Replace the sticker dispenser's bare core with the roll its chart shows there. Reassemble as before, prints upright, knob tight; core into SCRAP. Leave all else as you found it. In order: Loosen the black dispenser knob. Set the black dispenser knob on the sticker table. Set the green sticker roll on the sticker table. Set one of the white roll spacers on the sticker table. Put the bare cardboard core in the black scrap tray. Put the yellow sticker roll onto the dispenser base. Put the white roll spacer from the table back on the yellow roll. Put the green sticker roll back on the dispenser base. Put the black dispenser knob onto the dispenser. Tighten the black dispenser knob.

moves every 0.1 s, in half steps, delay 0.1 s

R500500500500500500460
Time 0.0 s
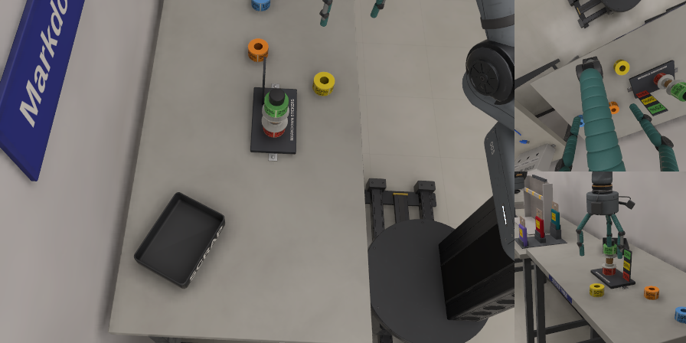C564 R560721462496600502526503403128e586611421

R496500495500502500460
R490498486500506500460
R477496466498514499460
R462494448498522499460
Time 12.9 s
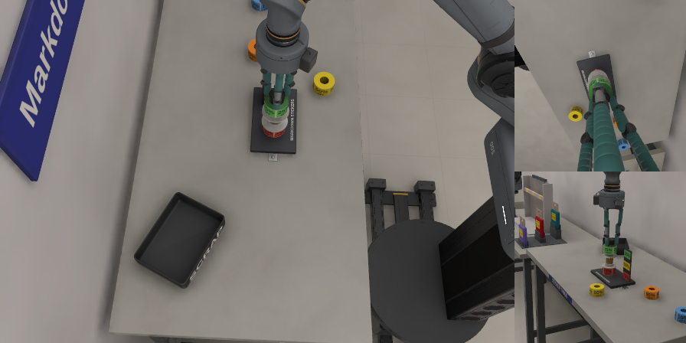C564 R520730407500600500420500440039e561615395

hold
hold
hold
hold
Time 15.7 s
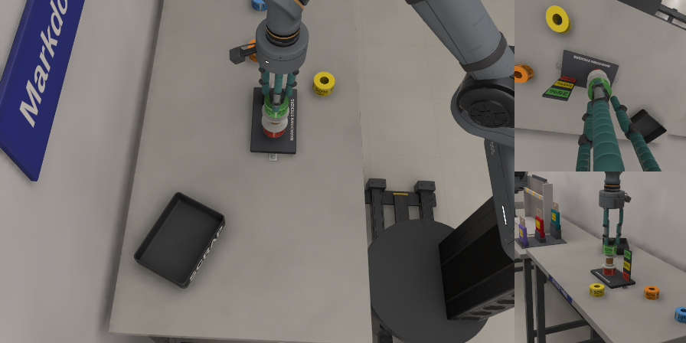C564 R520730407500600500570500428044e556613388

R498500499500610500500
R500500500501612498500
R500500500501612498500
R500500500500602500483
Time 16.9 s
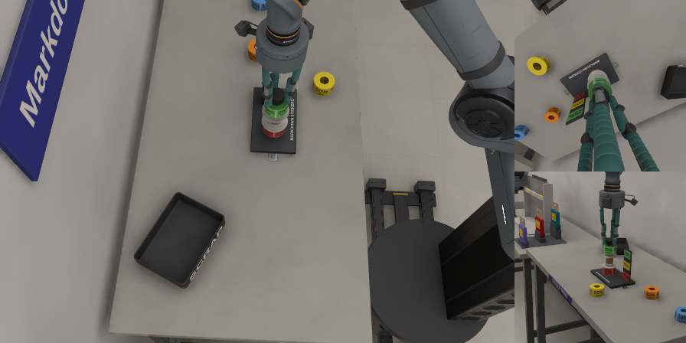C564 R520730407500600500540500408033e556614387

R500492500502390501500
R498492499502388501500
R498492499502388501500
R498492499502390501500
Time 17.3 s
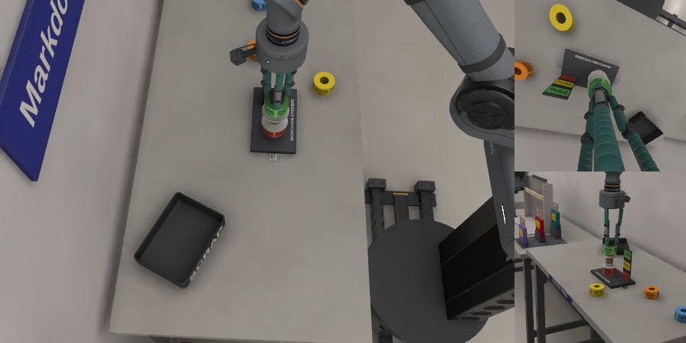C564 R520730407500600500591499458033e556613388

R498492499500390500500
R498492499500388500500
R498492499501388503500
R498492499499388502500
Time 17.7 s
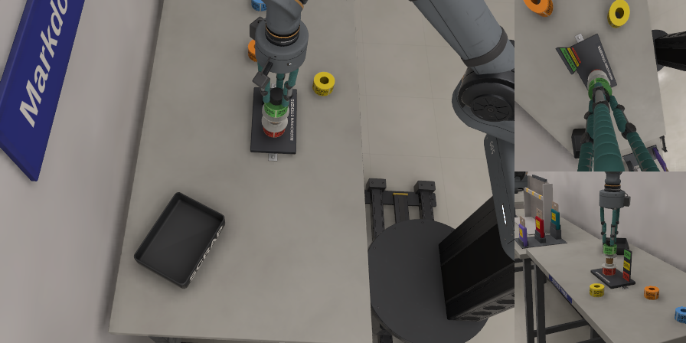C564 R520730407501600500588499548033e557613390

R498492499500388500500
R498492499499390502500
R498492499499390502500
R498492499500388500500
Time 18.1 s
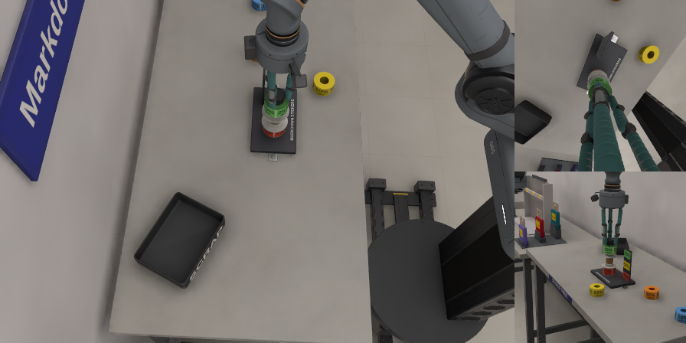C564 R520730407501600500534500594033e558613391

R498492499500388500500
R498492499499388502500
R498492499500390500500
R498492499500390500500e513502509
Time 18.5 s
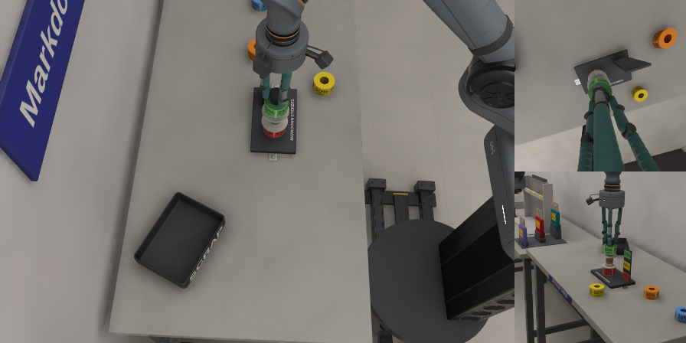C564 R520730407500600500443500582033e559614393

R498492499500390500500
R498492499500388500500
R498492499500388500500
R499492497500388500500
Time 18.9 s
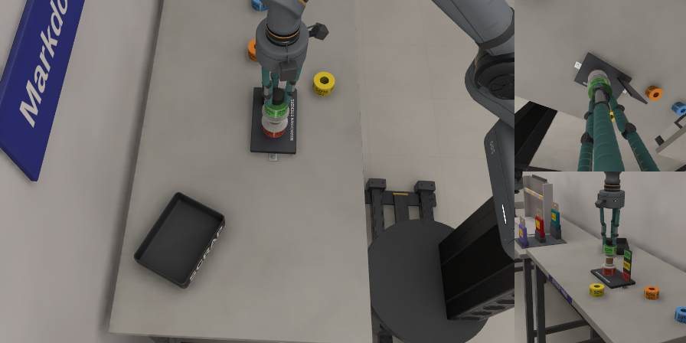C564 R520730407500600500403500524033e560615394

R498492499500390500500
R498492499500396500500
R498492499500434500500
hold
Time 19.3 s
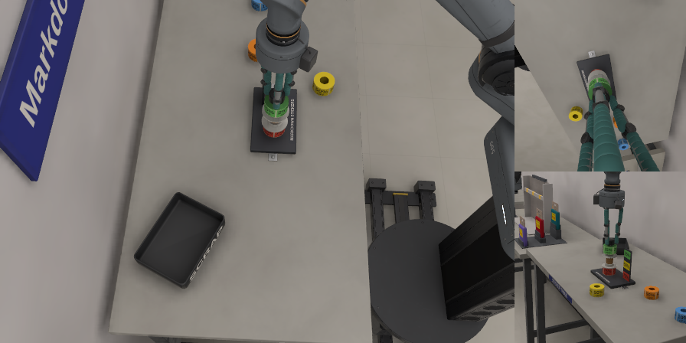C564 R520730407500600500420500440033e561615395

hold
R498492499500500500500
hold
R501500498
hold
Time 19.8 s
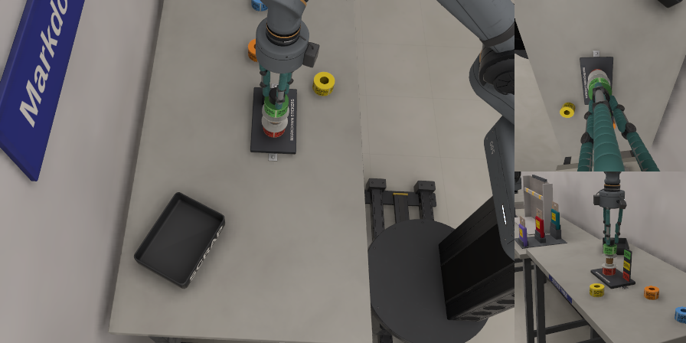C564 R520730407500600500422500437033e561615395

hold
hold
R500500500500500500500
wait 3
R500500500500500500510
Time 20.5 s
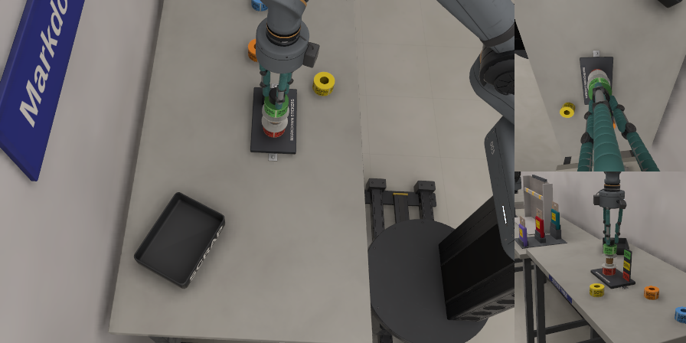C564 R520730407500600500422500437033e561615395

hold
hold
hold
hold
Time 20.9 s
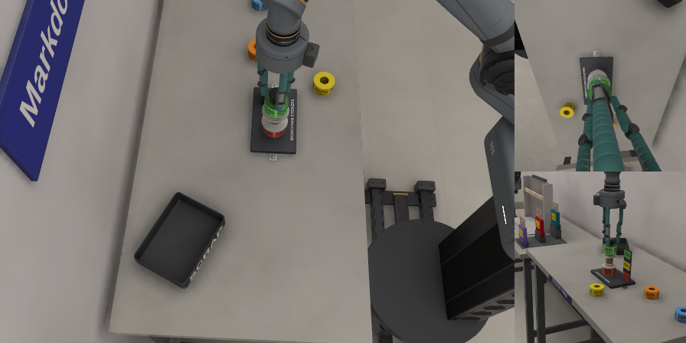C564 R520730407500600500423500437043e561615395

R500498500500530500500
R500494500500576500500
R499494497500604500500
R499498497500610500500
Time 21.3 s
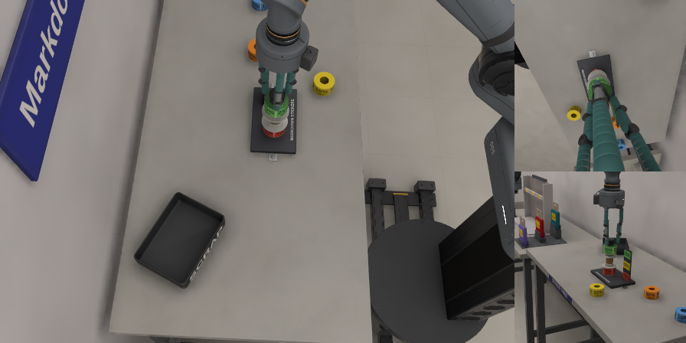C564 R520729407500600500405500469043e561614394

R500500500500610500500
R500500500498610499500
R502500501498610499500
R500502500500612500500
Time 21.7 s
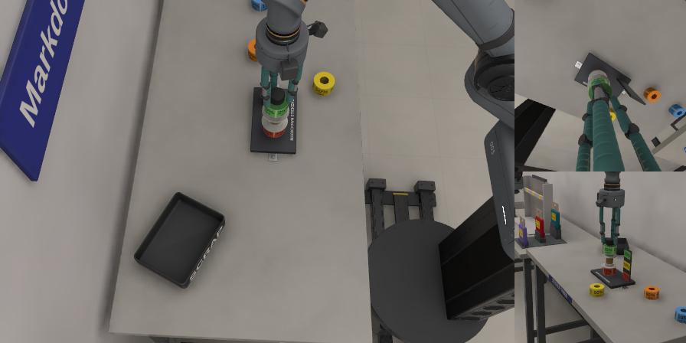C564 R520729407500600500413500549043e560614394

R500502500500612500500
R500500500500610500500
R500500500500610500500
R500500500500610500500
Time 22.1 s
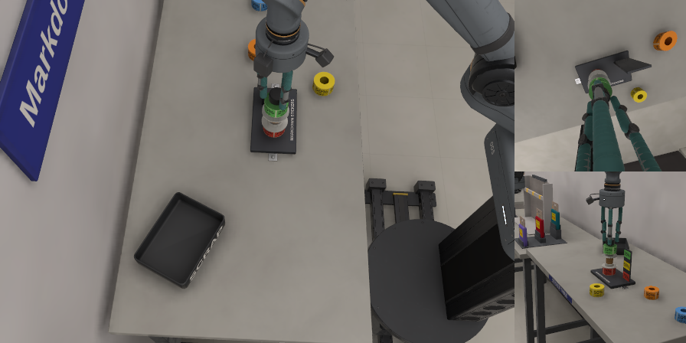C564 R520729407500600500478500598043e559613392

R500500500500612500500
R500500500500612500500
R500500500500610500500
R500500500500610500500
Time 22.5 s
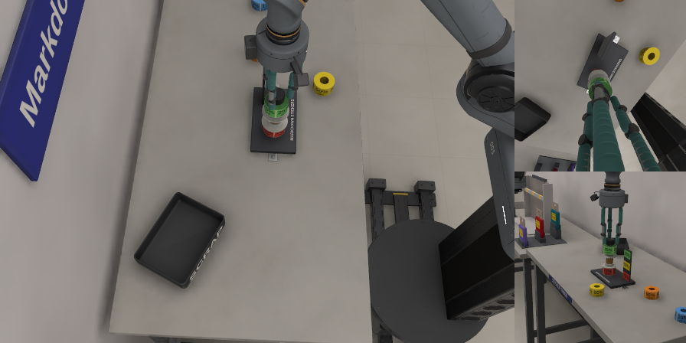C564 R520729407500600499549500587043e558613392

R500500500500612500500
R500502500501612498500
R500502500501610498500
R500500500500610500500
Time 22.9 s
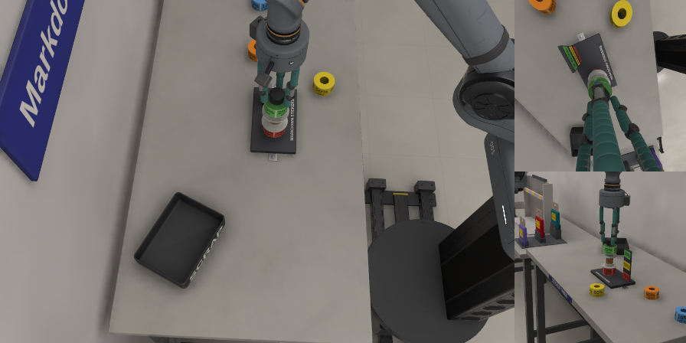C564 R520729407500600500599500512043e556613389

R500500500502612501500
R500500500500610500500
R500500500500610500500
R500500500500610500500
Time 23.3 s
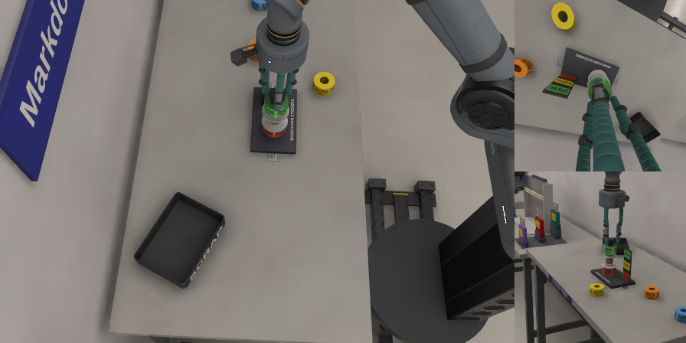C564 R520729407500600499575500434043e556613388

R500502500501610498500e498500496
R500502500501610498500
R499500502500612500500
R500500500500612500484
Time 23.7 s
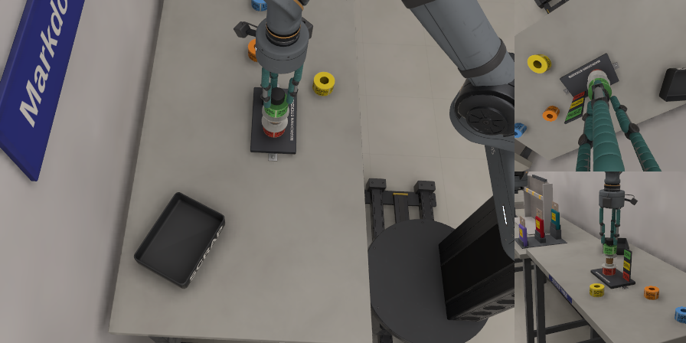C564 R520730407500600500502500400043e556614386

R501500498500580500500
hold
R500500500500476500500
R500498500500426500500
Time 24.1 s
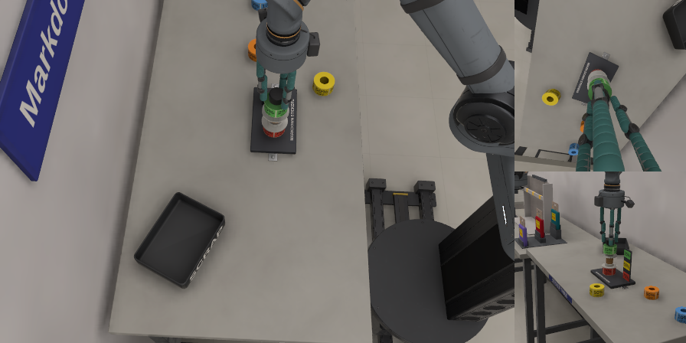C564 R520730407500600500457500410043e556614386

R500498500500398500500
R500498500500390500500
R500496500500392500500
R500496500500392500500
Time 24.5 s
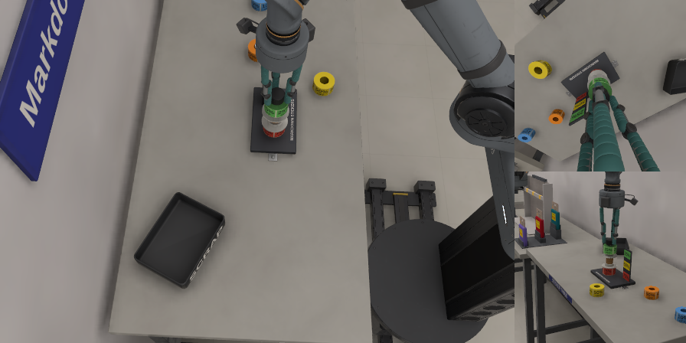C564 R520729407500600500532500405035e556613387

R500494500500390500500
R498494499500390500490
R498494499500388500500
R498494499500388500500
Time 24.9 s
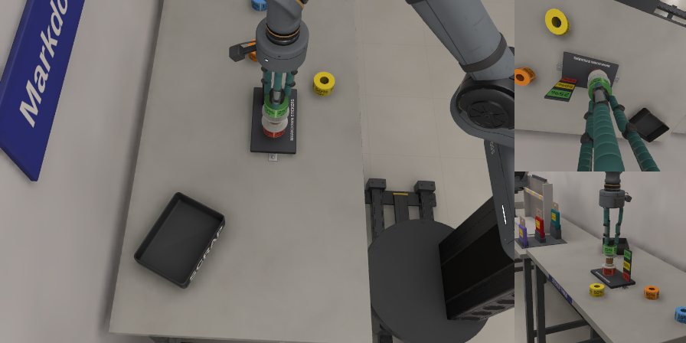C564 R520729407500600500591500459034e556613389

R498494499500388500500
R498494499500388500500
R498494499500390500500
R498494499500390500500
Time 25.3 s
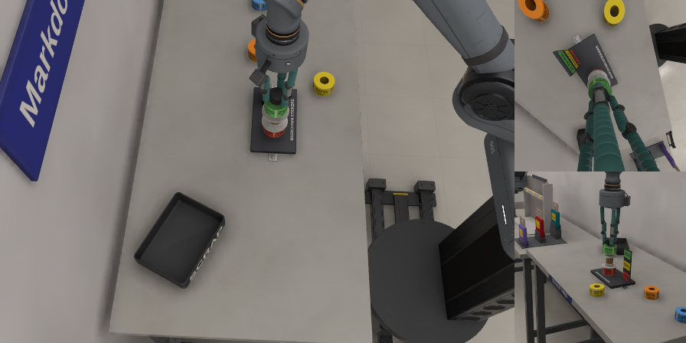C564 R520729407500600500591500541034e557613390

R498494499500388500500
R498494499500388500500
R498494499500388500500
R498494499500390500500
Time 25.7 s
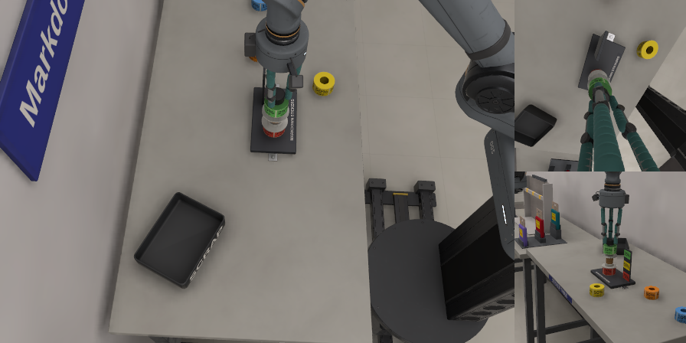C564 R520729407501600500541500591034e558613391

R498494499500390500500
R498494499500388500500
R498494499500388500500
R498494499500388500500
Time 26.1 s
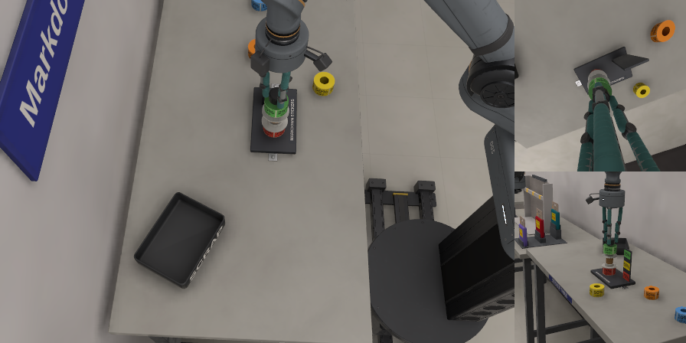C564 R520729407500600500450500587034e559613393

R498494499500418500500
R498494499500462500500
hold
hold
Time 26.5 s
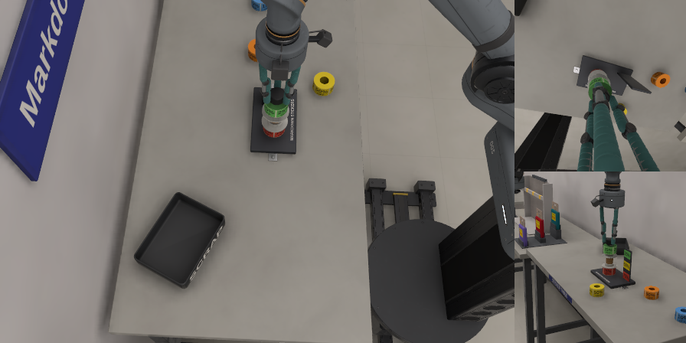C564 R520729407500600500416500554034e559614393

R498494499500494500500
R498494499500456500500
R498494499500414500500
R500496500500394500500
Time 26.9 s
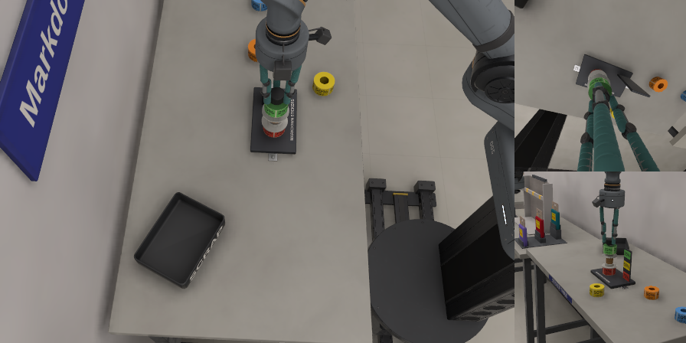C564 R520729407500600500406500533034e560614393

R500502500500388500500
R500502500500388500500
R500500500500396500500
R500500500500436500500
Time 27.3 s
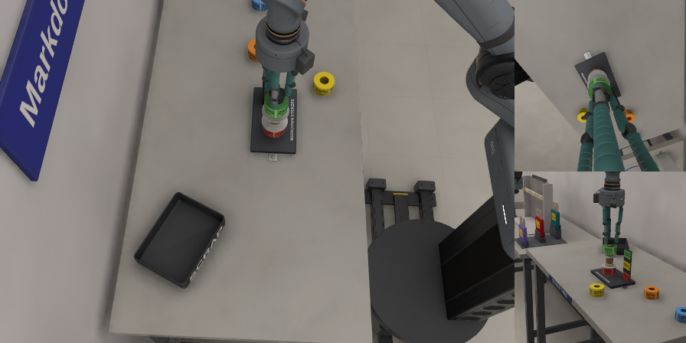C564 R520728407500600500412500453034e561614394

hold
hold
R500500500500500500500
hold
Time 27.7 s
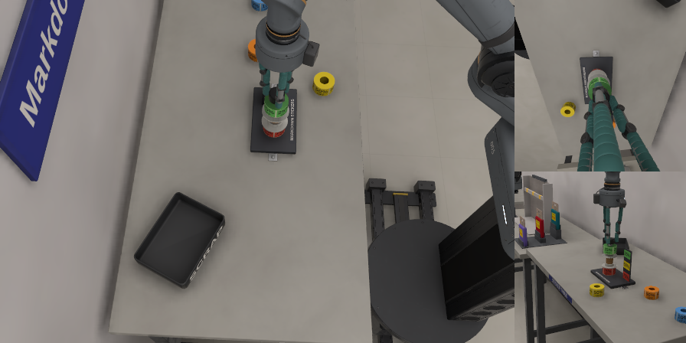C564 R520729407500600500422500437034e561614394

R500498500
R500488500500506500500
R499476497500512500500
R499464490500522500500
R500460478500530500500
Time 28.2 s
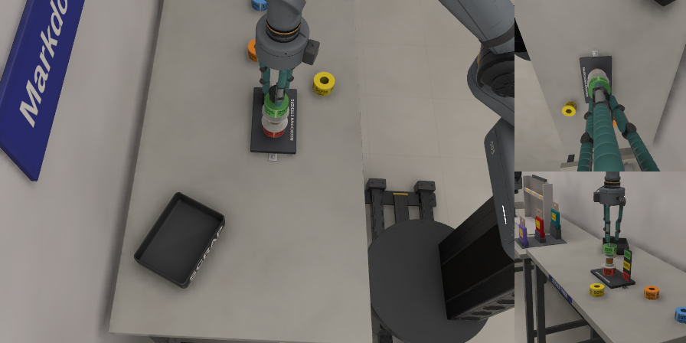C564 R520725406500600500418500442034e563612393

R500470467498534499500
R498482458498536499500
R497492453500538500500
R497498448500536500500e498496473
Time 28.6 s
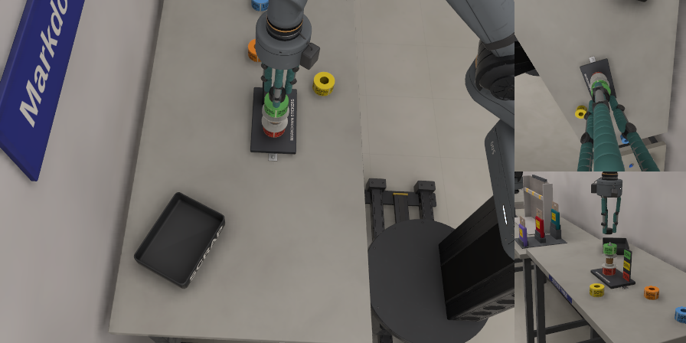C564 R520719400500600500407500462034e564608389

R498502444498536499500
R497506441498536499500
R494514442500536500500
R495522445500536500500
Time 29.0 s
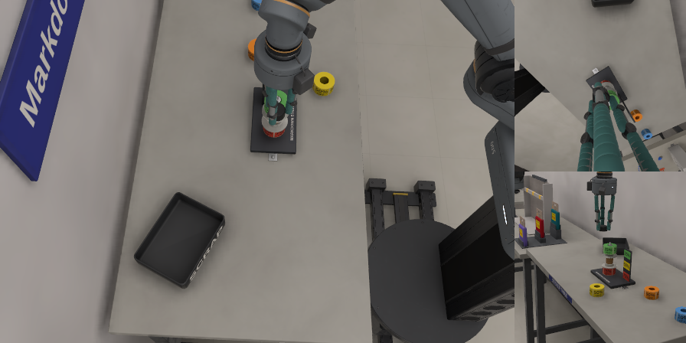C564 R519720387500600500400500492034e562608380

R498530451500536500500
R499536457500536500500
R499544461499536502500
R498552466497536501500
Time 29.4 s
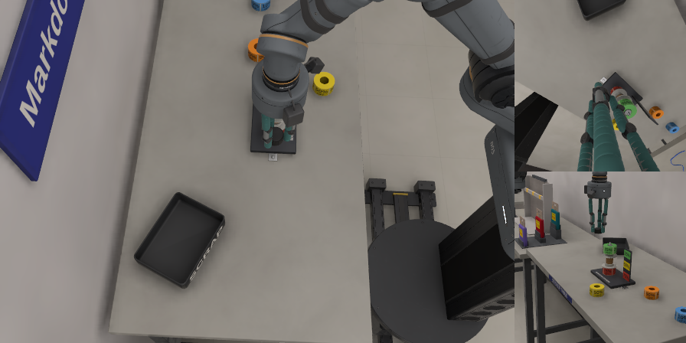C564 R519726378500600501401500516034e559609375

R498562473499538502500
R498570477500538500500
R499582483500536500500
R500588488500536500500
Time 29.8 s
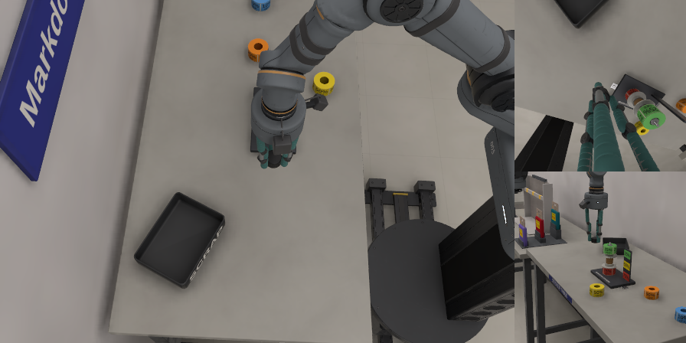C564 R518742371501600500411501546034e548620371

R500588496499532502500
R500580500501524503500
R500560500501516503500
R498536499499508502500
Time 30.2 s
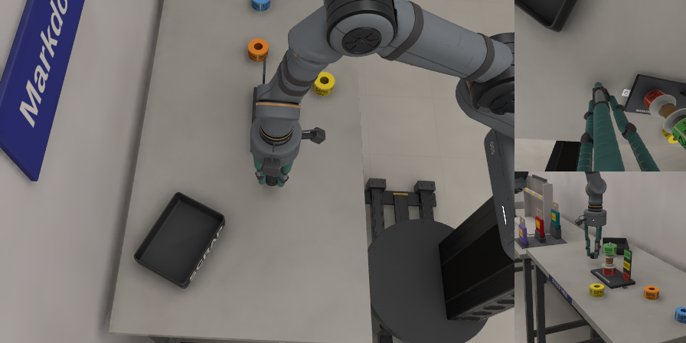C564 R518760370500600500423500564034e540633370

R500516500500504500500
hold
hold
hold
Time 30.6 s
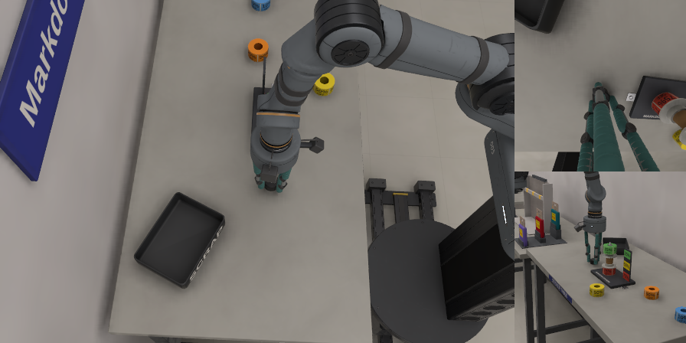C564 R518763369500600500425500566034e540635370

hold
R500504500
R500508500
R500510500
R500510500
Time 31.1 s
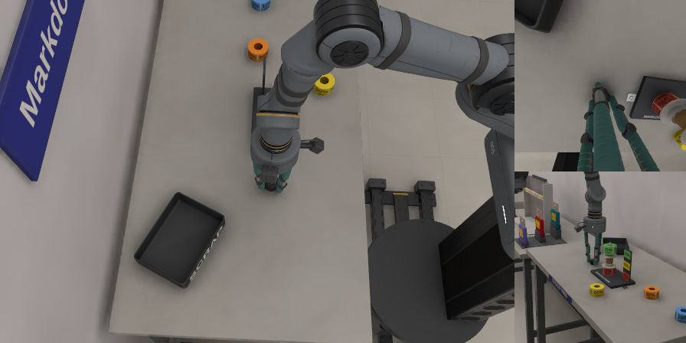C564 R518764369500600500425500566034e539636370

R500500500
hold
hold
hold
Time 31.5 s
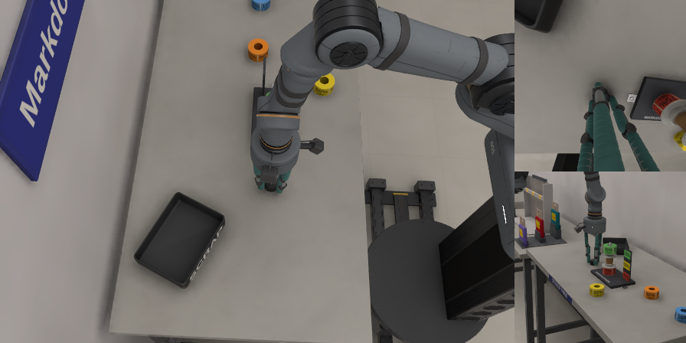C564 R518765369500600500425500566034e539636370

hold
hold
R500500500500500500511
hold
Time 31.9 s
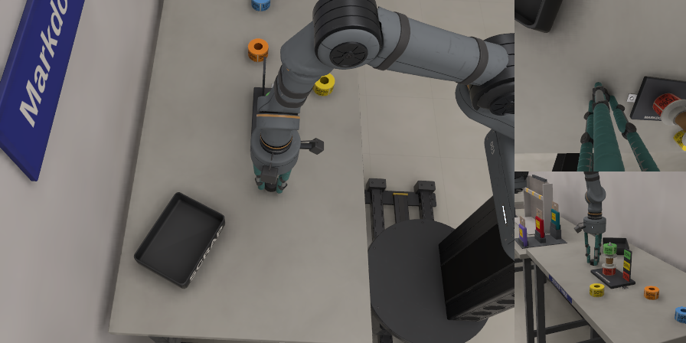C564 R518765369500600500425500566035e539636370

hold
hold
hold
R500490500
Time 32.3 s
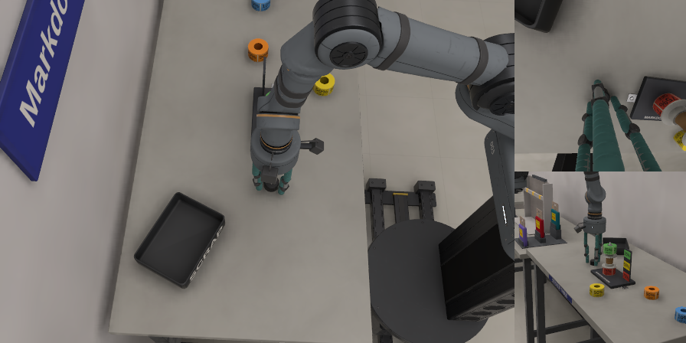C564 R518765369500600500425500566045e539636370

R500474500
R500448500500504500500
R500426500499508502500
R501416503498520503500
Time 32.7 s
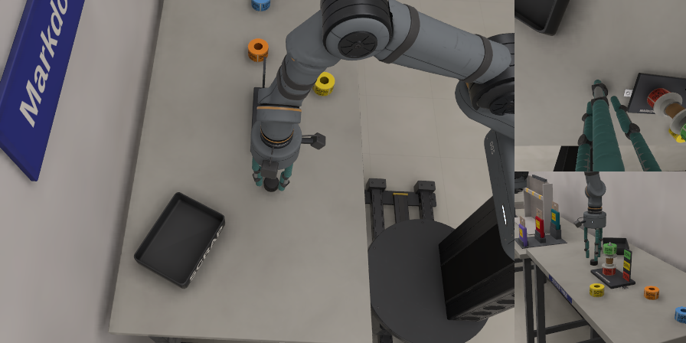C564 R518754369499600500427499568045e543627370

R501416506498532503500
R499424509497538505500
R498434511496538507500
R499444516495538508500
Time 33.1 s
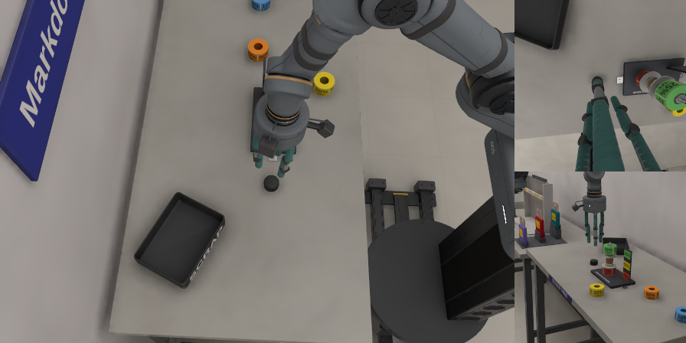C564 R518739371495600499444498583045e551616371

R500450519494536510534
R500456522494536510500
R499462523491536511500
R498468525490536512500
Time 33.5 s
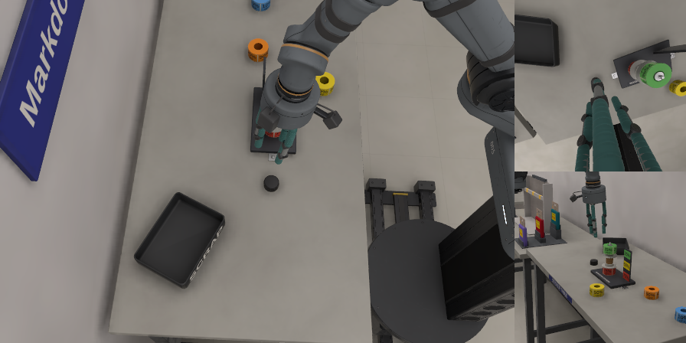C564 R518728375487599496469499595052e560607375

R497474527490534512500
R499478528488534511500
R499482528487532513500
R500486531486532515500
